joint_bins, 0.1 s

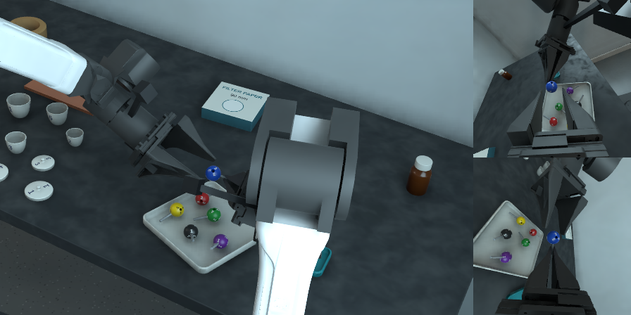R joints 10 17 142 -41 68 106, 471 -121 112, 74 51 -44, 58 -16 80, 3. L joints 25 47 81 17 35 108, 471 -75 125, -5 -88 -48, -92 24 -33, 38. Camera -386 -380 852, 76 22 -61, 34 -94 8

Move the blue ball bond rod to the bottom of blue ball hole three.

128 128 128 128 128 128 0 130 128 133 116 130 139 127
